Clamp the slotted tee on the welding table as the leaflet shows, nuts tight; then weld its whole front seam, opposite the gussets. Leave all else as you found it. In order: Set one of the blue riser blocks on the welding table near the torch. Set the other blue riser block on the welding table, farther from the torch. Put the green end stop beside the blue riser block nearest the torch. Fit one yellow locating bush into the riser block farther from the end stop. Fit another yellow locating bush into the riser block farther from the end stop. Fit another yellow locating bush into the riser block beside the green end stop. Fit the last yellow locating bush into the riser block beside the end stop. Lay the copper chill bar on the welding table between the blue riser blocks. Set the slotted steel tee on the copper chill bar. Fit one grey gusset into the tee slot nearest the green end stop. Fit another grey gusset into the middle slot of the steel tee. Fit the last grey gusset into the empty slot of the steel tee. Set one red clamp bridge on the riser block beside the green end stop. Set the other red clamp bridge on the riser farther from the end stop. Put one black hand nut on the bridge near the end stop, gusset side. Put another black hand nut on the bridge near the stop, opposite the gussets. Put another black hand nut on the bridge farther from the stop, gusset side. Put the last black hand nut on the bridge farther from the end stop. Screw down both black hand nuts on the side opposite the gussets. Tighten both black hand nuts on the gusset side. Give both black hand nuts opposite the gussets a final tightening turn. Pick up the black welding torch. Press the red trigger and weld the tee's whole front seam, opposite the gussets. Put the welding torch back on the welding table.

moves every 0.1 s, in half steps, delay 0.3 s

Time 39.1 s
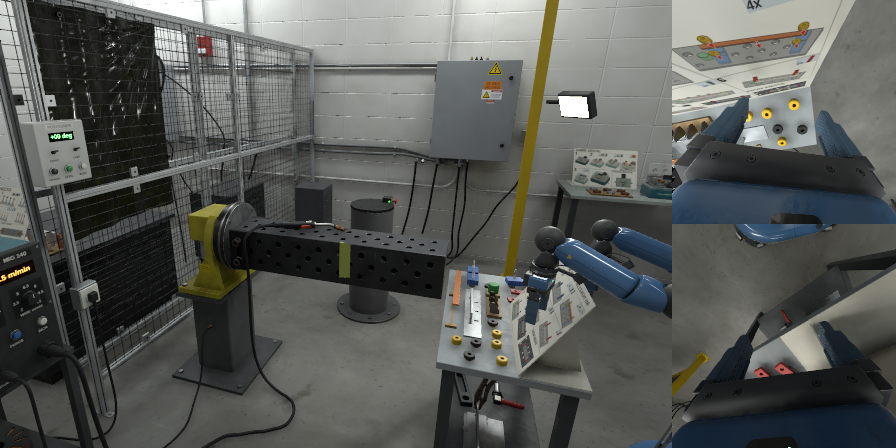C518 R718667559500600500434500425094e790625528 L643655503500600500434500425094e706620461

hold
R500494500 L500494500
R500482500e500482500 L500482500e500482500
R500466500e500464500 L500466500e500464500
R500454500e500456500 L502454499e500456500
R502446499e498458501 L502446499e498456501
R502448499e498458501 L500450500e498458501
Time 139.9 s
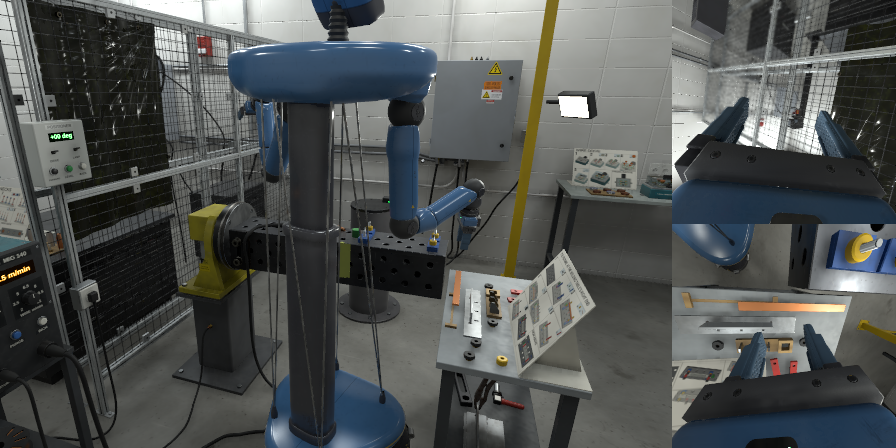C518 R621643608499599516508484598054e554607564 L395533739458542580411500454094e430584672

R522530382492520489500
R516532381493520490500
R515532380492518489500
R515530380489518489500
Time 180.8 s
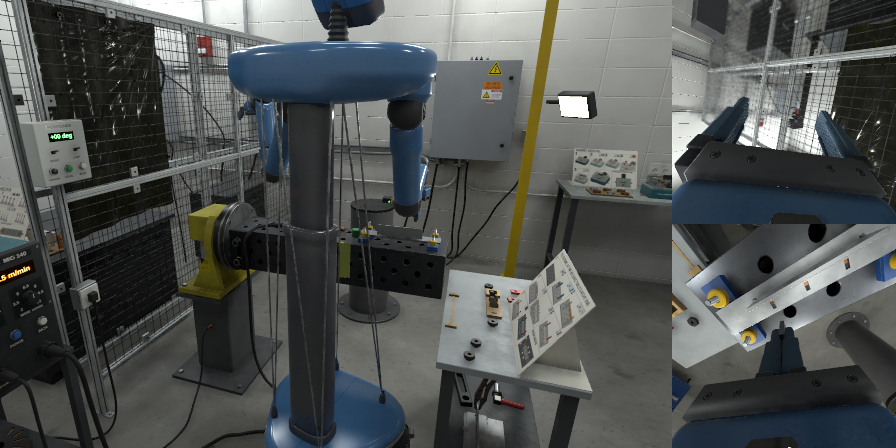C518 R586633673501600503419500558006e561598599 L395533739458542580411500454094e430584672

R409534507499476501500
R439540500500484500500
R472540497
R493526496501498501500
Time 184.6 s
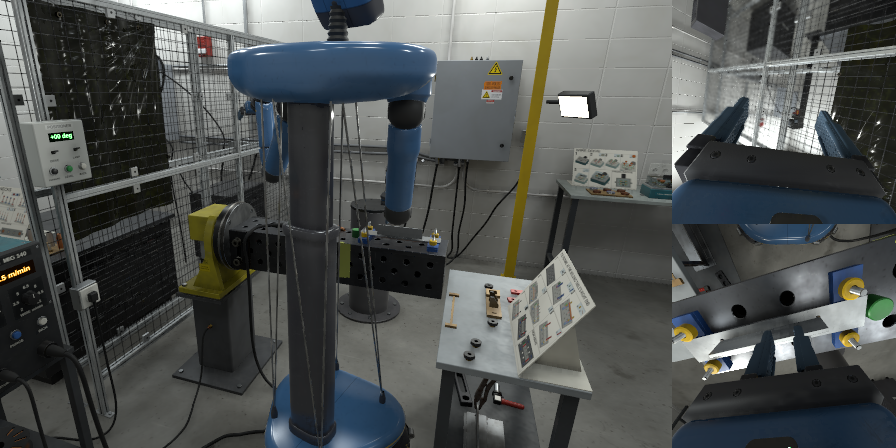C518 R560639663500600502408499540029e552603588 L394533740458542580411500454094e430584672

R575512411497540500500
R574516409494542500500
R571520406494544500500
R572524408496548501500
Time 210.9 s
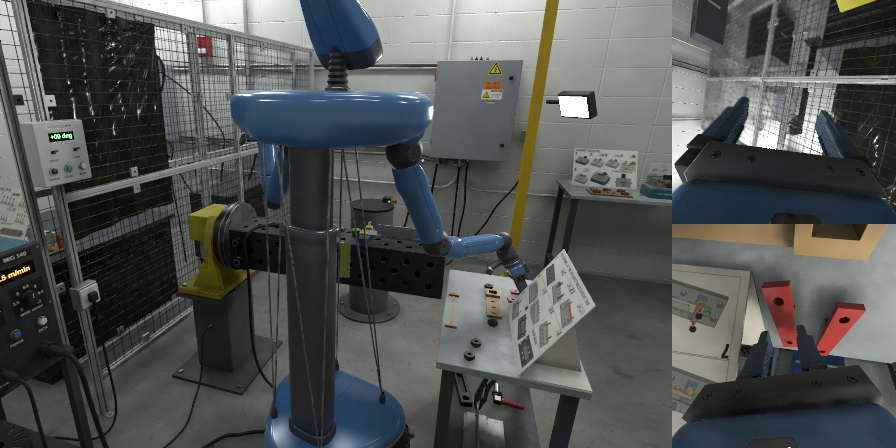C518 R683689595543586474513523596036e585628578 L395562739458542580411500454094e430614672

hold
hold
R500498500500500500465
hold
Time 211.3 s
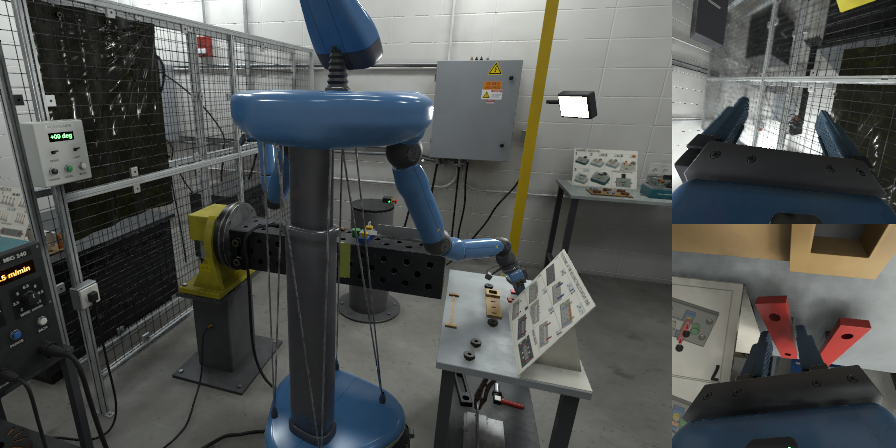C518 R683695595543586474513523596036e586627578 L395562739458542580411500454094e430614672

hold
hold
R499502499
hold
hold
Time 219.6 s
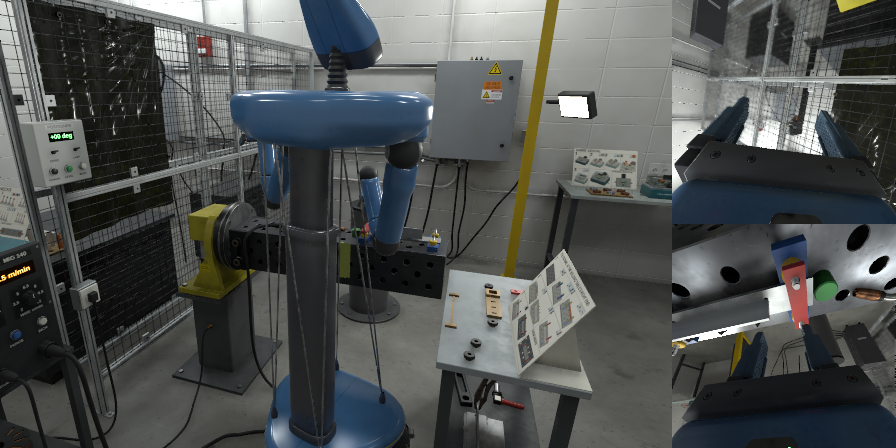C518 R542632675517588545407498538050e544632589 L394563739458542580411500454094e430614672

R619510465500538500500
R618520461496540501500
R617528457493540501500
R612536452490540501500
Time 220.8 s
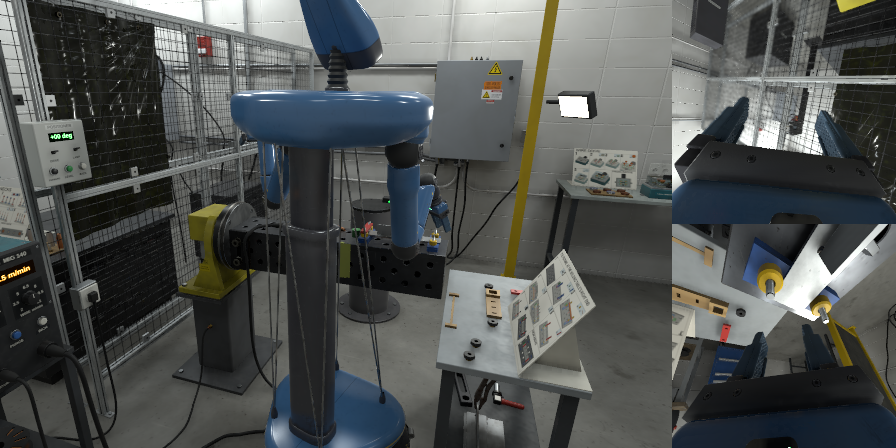C518 R615641651542589517463499593050e560634582 L395562739458542580411500454094e430614672

R600548451500528497500
R596550446500526497500
R594550442499526499500
R593552441499526499500
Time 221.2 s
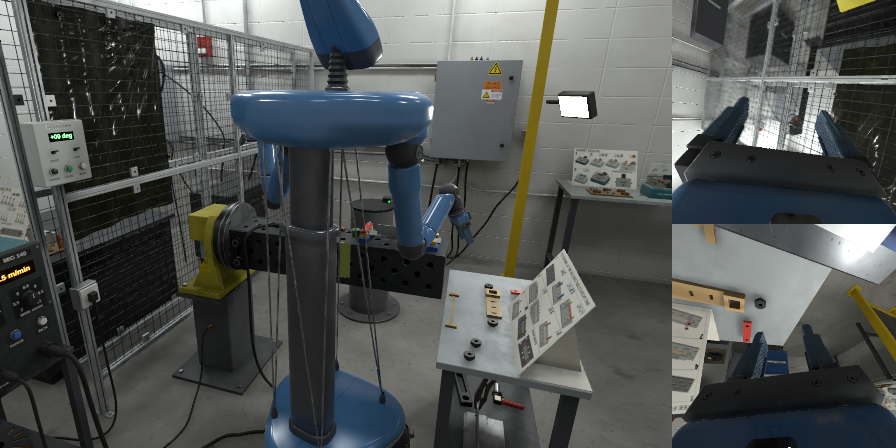C518 R638651641545589506486500599050e566633582 L395562739458542580411500454094e430614672

R591554439500524500500
R590554438501522499500
R587556438501522499500
R584556440500520500500
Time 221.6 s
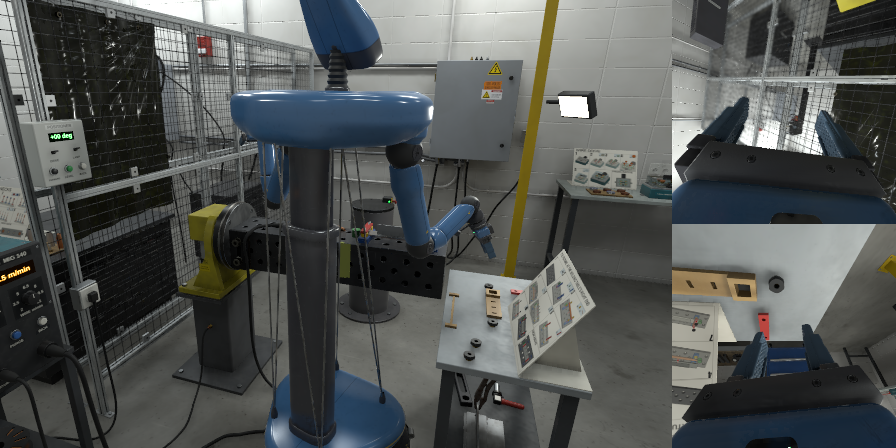C518 R657660630546589498503501600050e573631582 L394562739458542580411500454094e430614672

R581552446500518500500
R573546457500512500500
R561536474501508499500
R541522488
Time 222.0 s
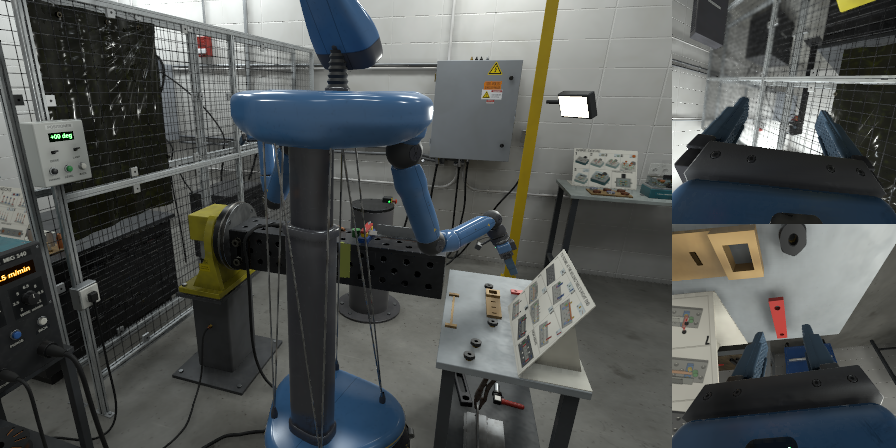C518 R678674616544589490522501598050e583628582 L395562739458542580411500454094e430614672

R518508496
hold
hold
hold
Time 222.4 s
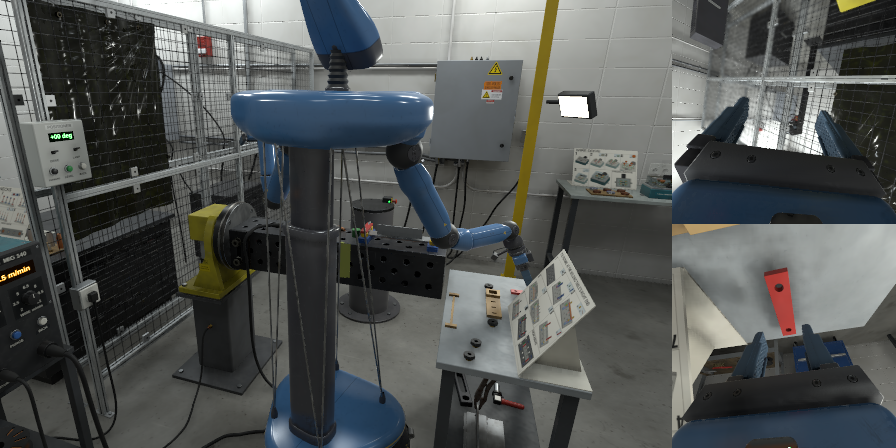C518 R691681609543589487528500596050e594622583 L395562739458542580411500454094e430614672

hold
R500502500
R500502500
hold
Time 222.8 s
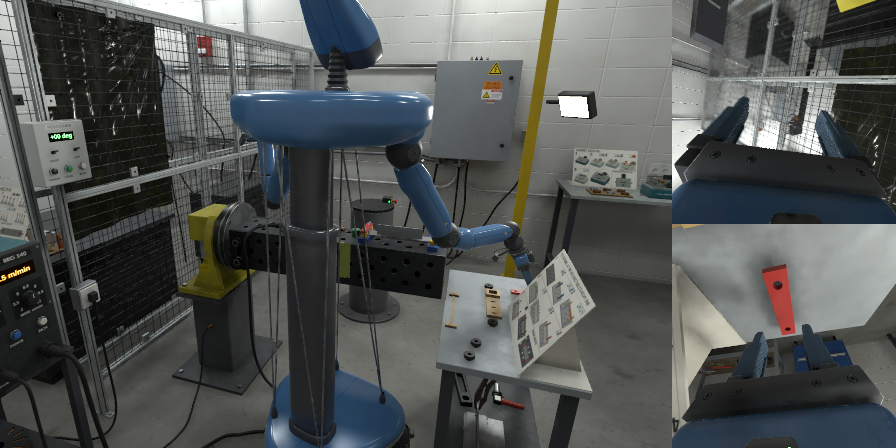C518 R692682609544589487528500596050e594622583 L394562739458542580411500454094e430614672

R500500500
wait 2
R500520503
R500540506
R500544506
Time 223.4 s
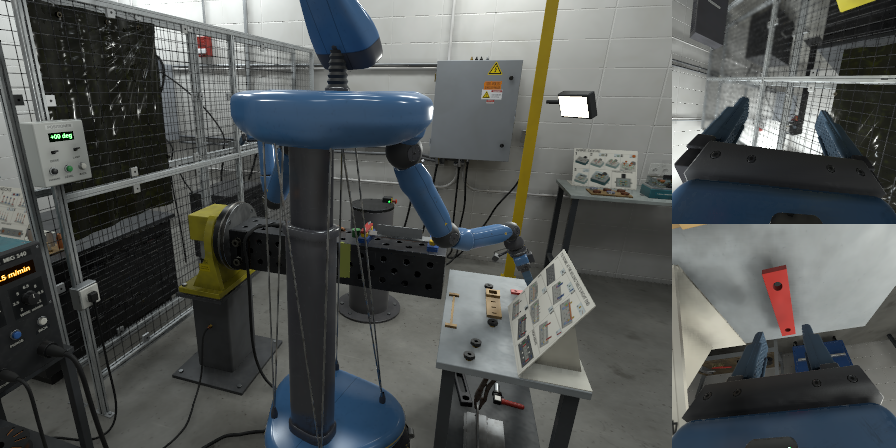C518 R692682609544589487528500596050e594622583 L395562739458542580411500454094e430614672

R500540503
R500534500
R499524499
R500512500
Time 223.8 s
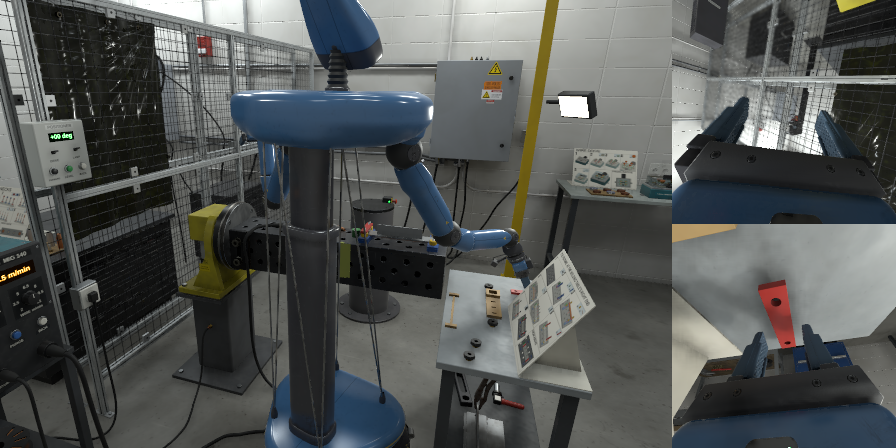C518 R692690610544589487528500596050e596621584 L395562739458542580411500454094e430614672

hold
R500498500
R499498499500500500460
R500500500500500500460
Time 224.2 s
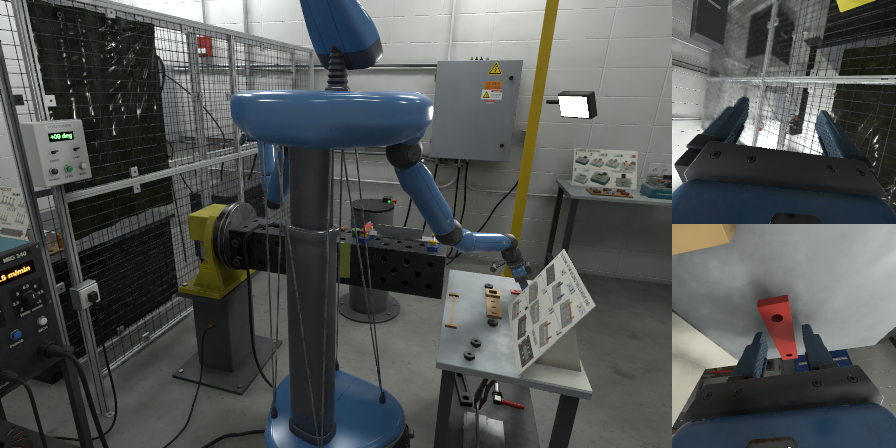C518 R692695610544589487528500596050e597620585 L395562739458542580411500454094e430614672

R500500500500500500460
R500498500500500500460
R500498500500500500467
hold
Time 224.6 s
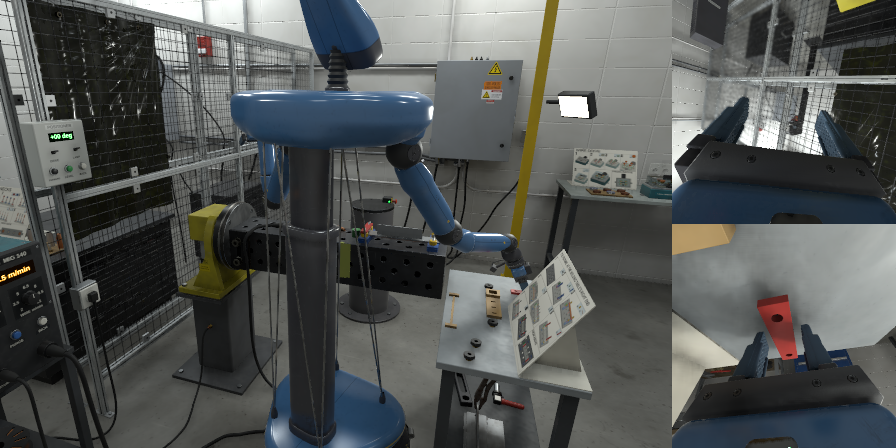C518 R692695610544589487528500596048e597620585 L395562739458542580411500454094e430614672

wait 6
R501496499
hold
hold
hold
hold
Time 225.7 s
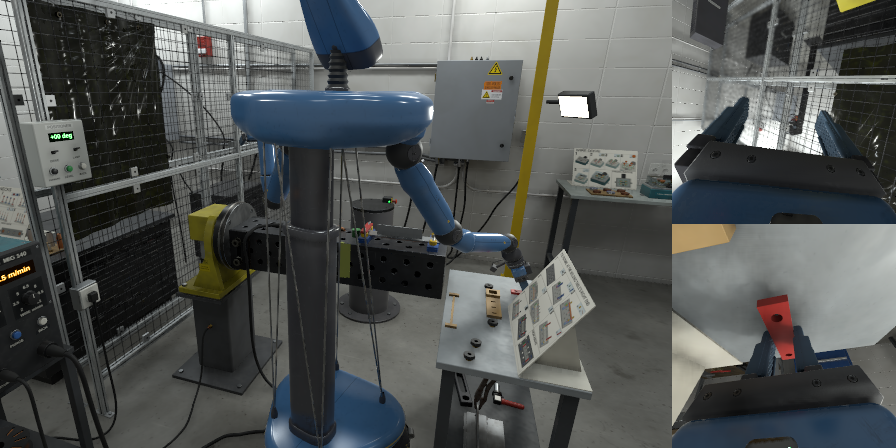C518 R692695610543589487528500596028e597620585 L395562739458542580411500454094e430614672

R499466504
R497434511500498500500
R485416534500488503500
R471412556500478503500
R456414573501472504500
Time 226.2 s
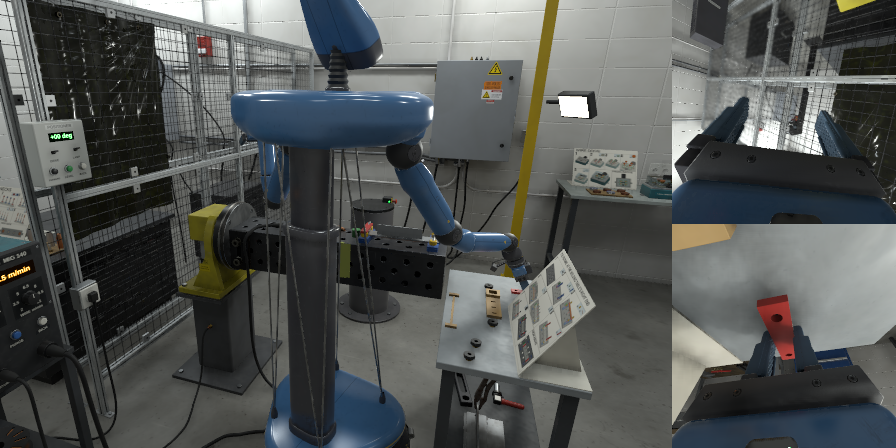C518 R692692610543589487528500596028e596620584 L395562739458542580411500454094e430614672

R445422578501468504500
R437428578503464503500
R428432575503460503500
R421436571501458504500
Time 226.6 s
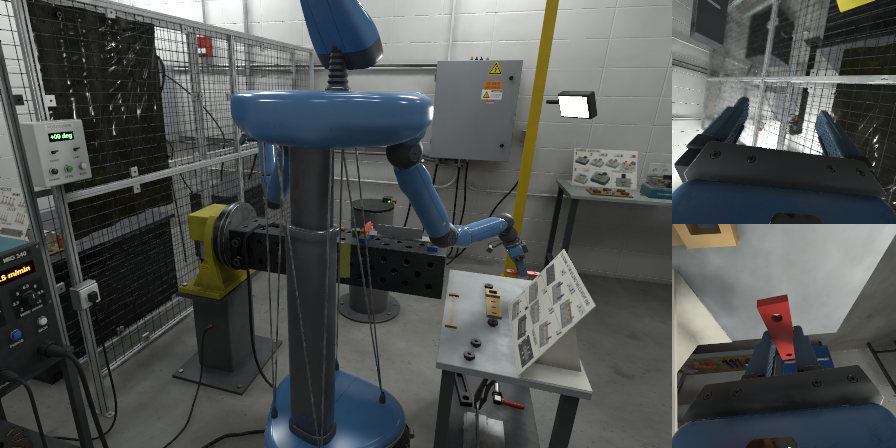C518 R687674621543590494514500599028e592622586 L395562739458542580411500454094e430614672

R416438568501458504500
R409442564503456503500
R403444558503454503500
R397446549501452501500
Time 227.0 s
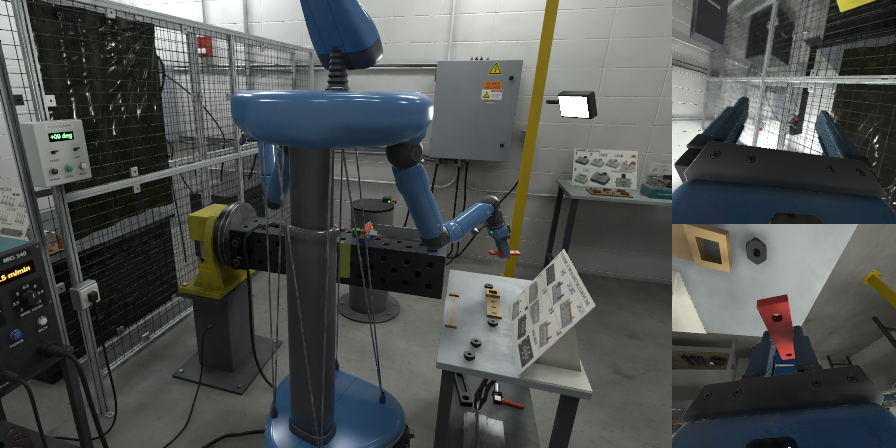C518 R672659638540591507485498599028e585625588 L395562739458542580411500454094e430614672

R395448544501450499500
R391452537501448499500
R386454529501446499500
R384460521503446497500
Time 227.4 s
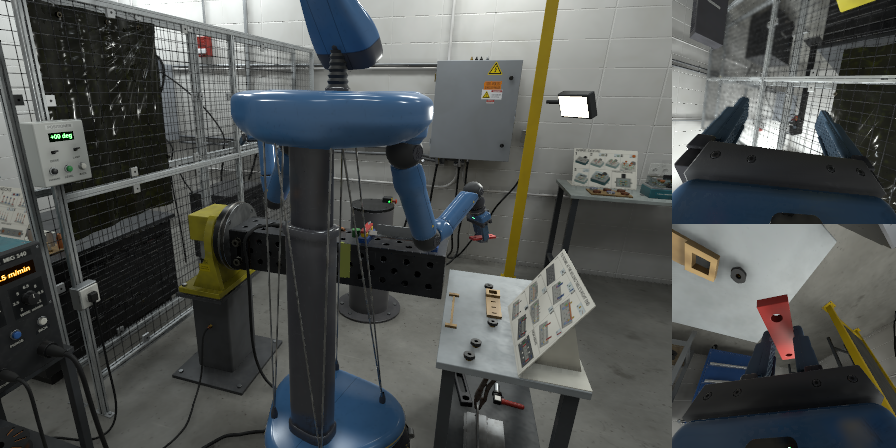C518 R654649649535592520457497590028e578628589 L395562739458542580411500454094e430614672

R381468515503444494500
R384482507503446494500
R395498498501450496500
R431522495500466497500
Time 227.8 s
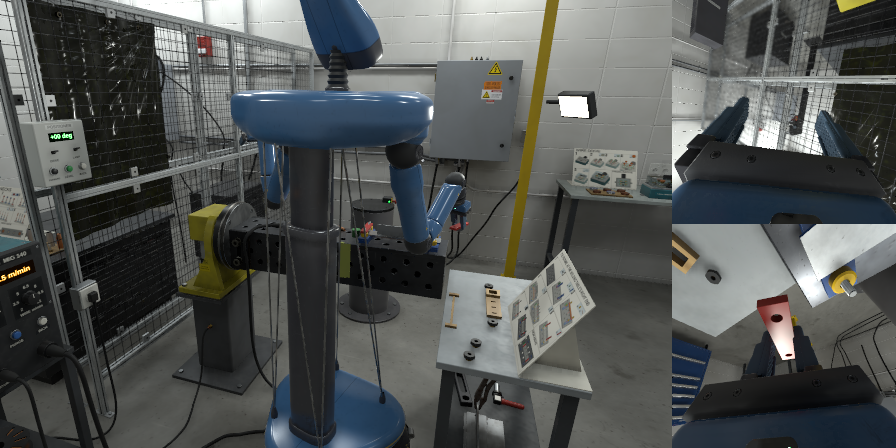C518 R627638657525591534422497563028e570631587 L395562739458542580411500454094e430614672

R468538495501484499500
R489528497
hold
hold
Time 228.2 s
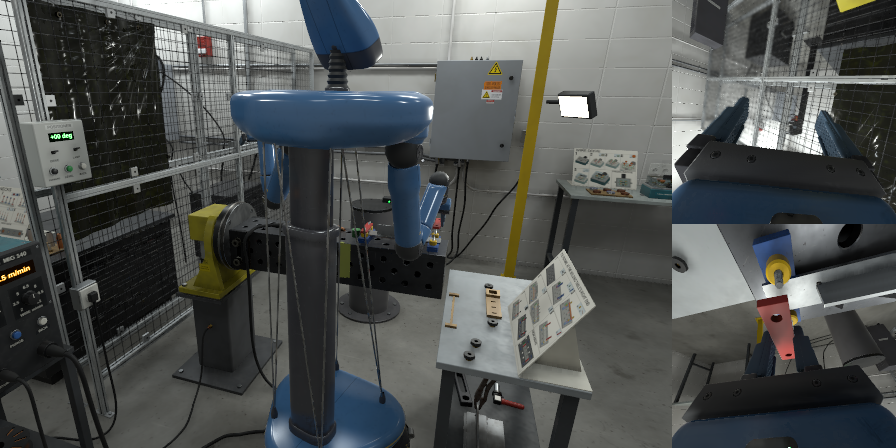C518 R606638658515589542406500533028e562634580 L394562739458542580411500454094e430614672

hold
hold
hold
R499498499
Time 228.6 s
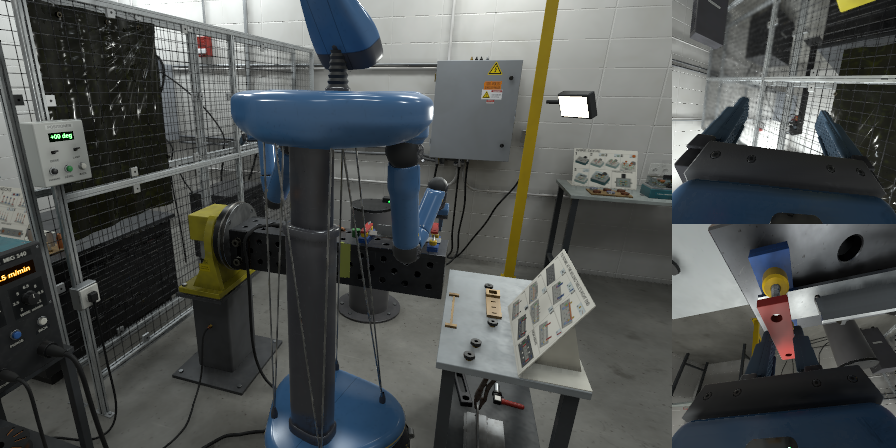C518 R605642657514589543405500531028e560635577 L395562739458542580411500454094e430614672

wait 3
R497498497
R497500494
R497502494
R497506497
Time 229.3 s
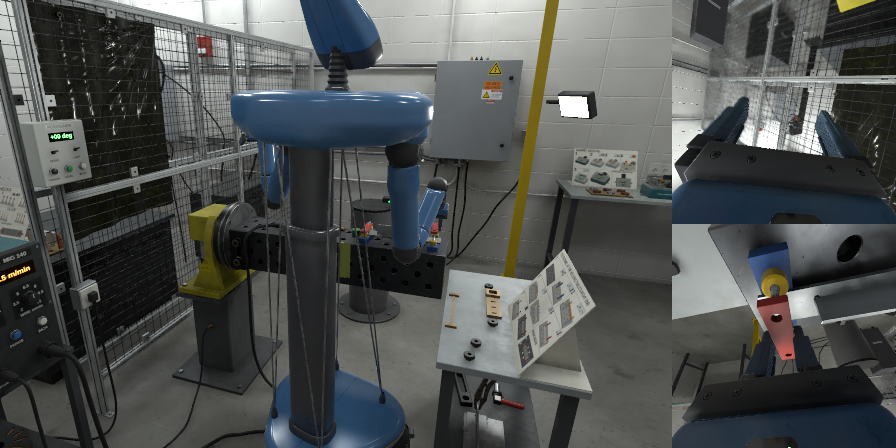C518 R604642657514589543405500531028e560635577 L395562739458542580411500454094e430614672

R499508499
R500508500
R500508500
R499508499
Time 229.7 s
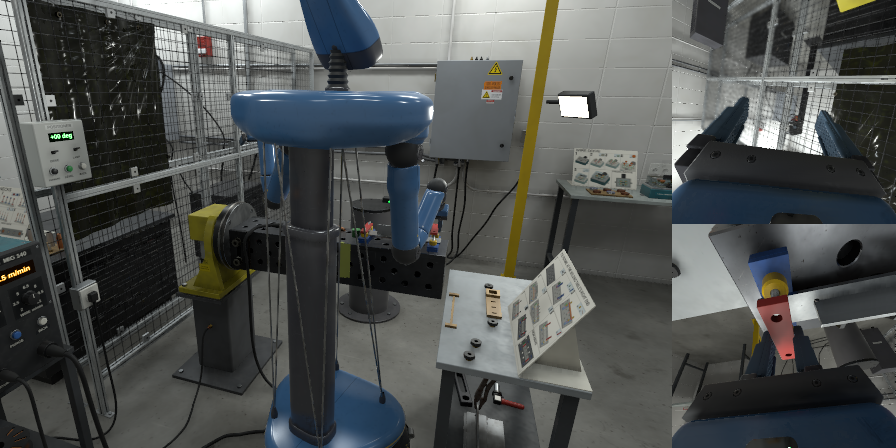C518 R604643657514589543405500531028e559635576 L395562739458542580411500454094e430614672

R499508499
R500508497
R500508497
R499508499
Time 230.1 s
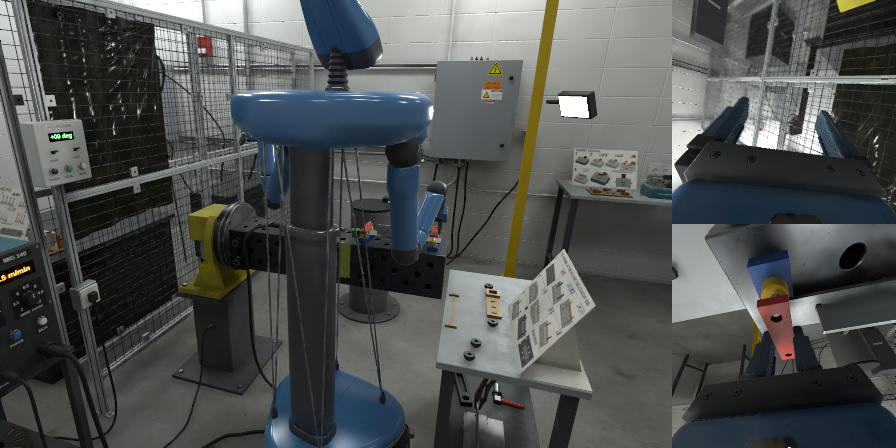C518 R604646657514589543405500531028e558635575 L395562739458542580411500454094e430614672

R500508500
R500508500
R499508499
R499506499
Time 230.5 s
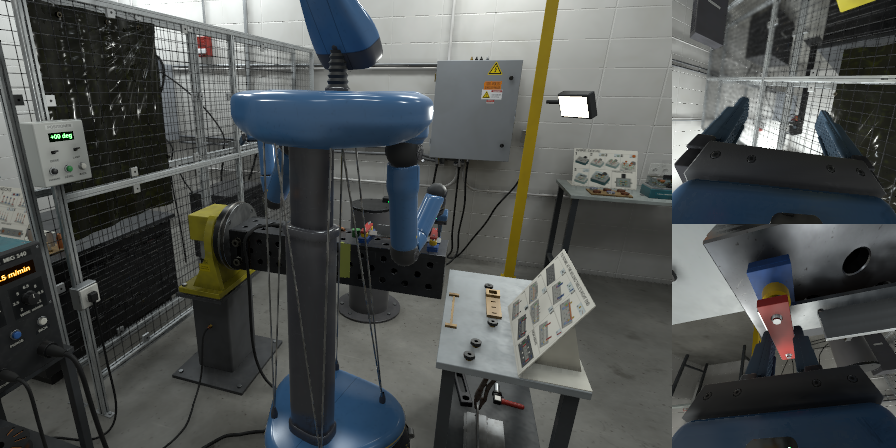C518 R604648657514589543405500531028e557635574 L395562739458542580411500454094e430614672

R500502500
hold
hold
R500498500
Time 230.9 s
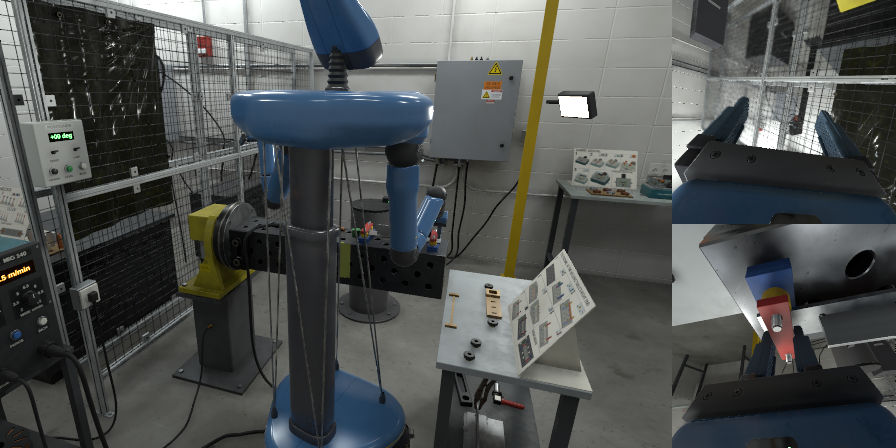C518 R604650657514589543405500531028e556636573 L395562739458542580411500454094e430614672

hold
hold
hold
hold
hold
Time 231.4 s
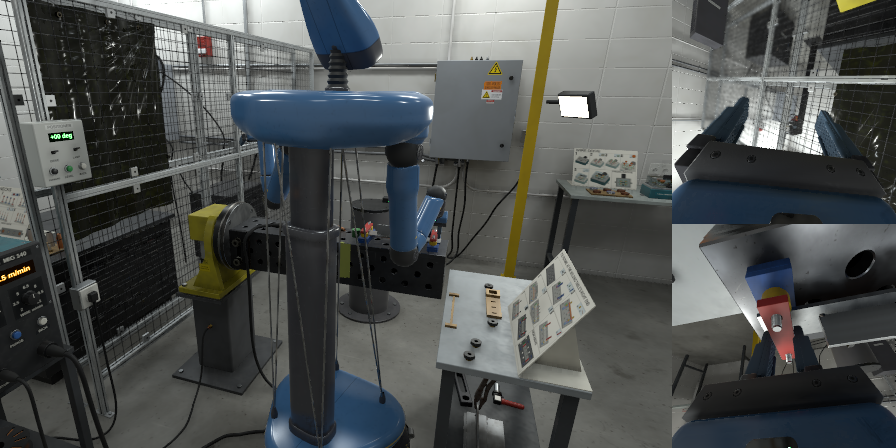C518 R604650657514589543405500531028e557636573 L395562739458542580411500454094e430614672

hold
hold
R499498499500500500511
R500500500
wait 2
R500500500500500500521
R500480500
R504452501499500501500
R530442505494504503500
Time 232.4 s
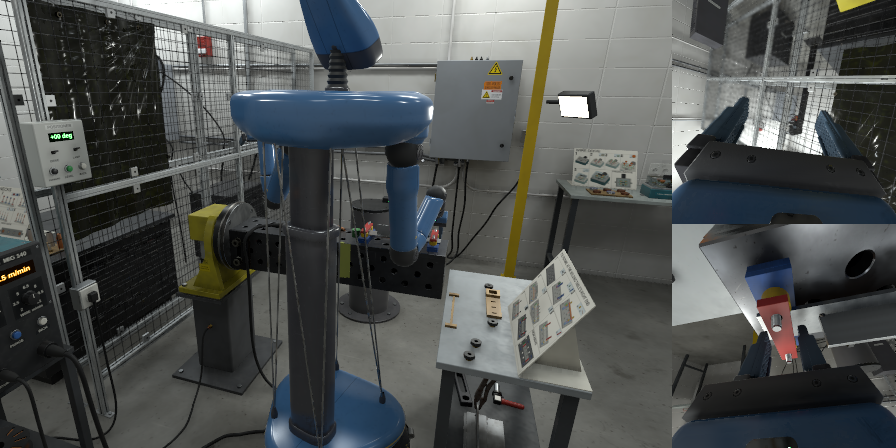C518 R604650657514589543405500531039e557636573 L394562739458542580411500454094e430614672

R568450504487510504500
R596482499482516507500
R609520489480518508500
R608548476480518508500
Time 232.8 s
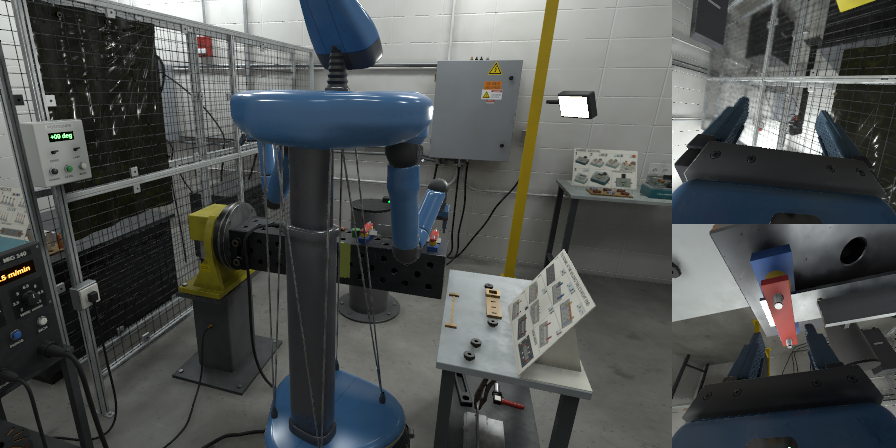C518 R607642657514590542405500532057e561634579 L394562739458542580411500454094e430614672

R602562465480516508500
R591572456482514507500
R583578450482514507500
R574582445483514508500
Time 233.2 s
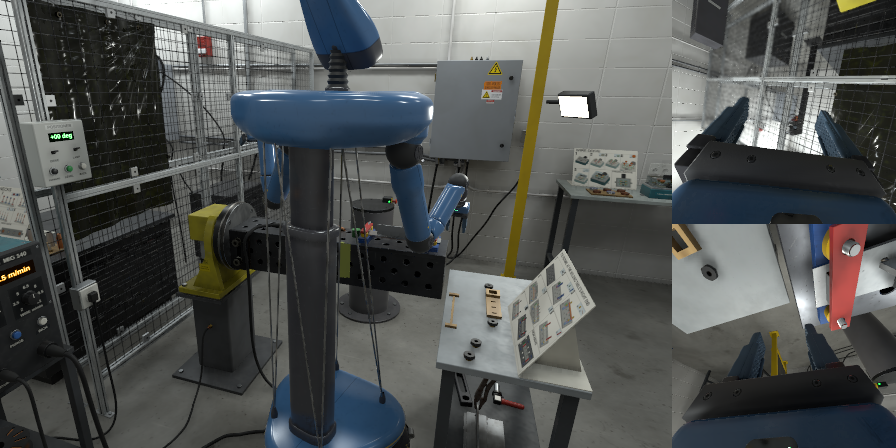C518 R629644655512596526410500544057e575629589 L395562740458542580411500454094e430614672

R566586439484514510500
R553588434486512508500
R542588434487510507500
R529578444489506505500
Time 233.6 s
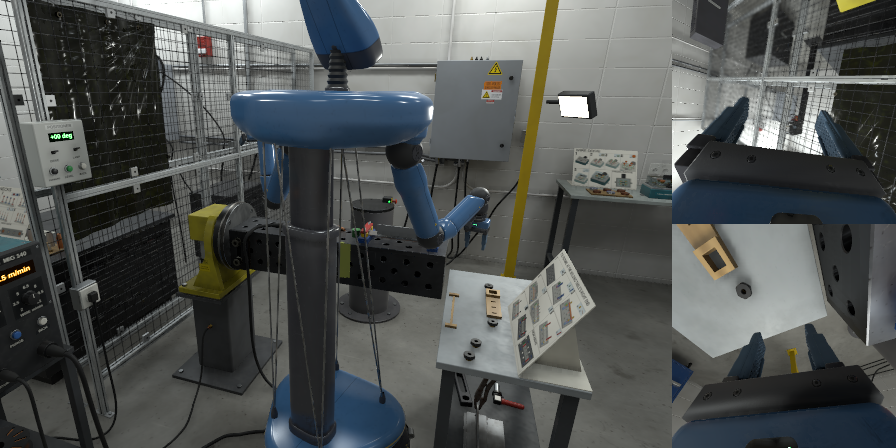C518 R648661645507599512415500553057e584625589 L394562739458542580411500454094e430614672

R516564459493504504500
R507542476496502501500
R502518490
hold
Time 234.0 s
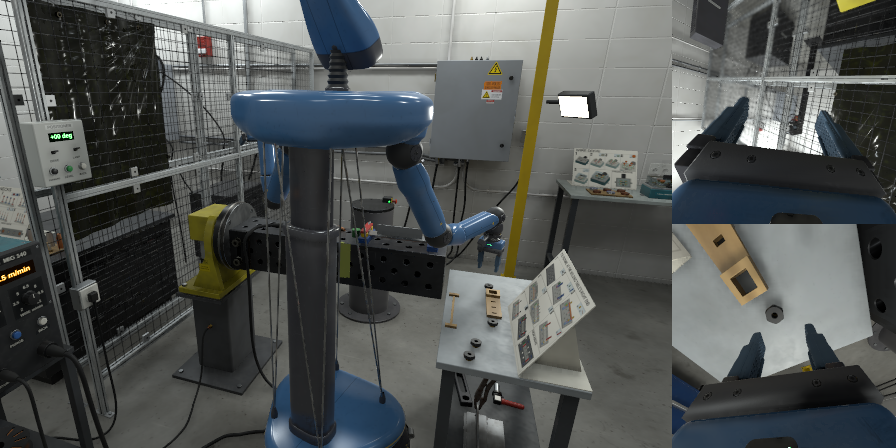C518 R657677632502600503419500559057e589623587 L395562739458542580411500454094e430614672

R499498499500500500500
hold
R500500500
R501514501
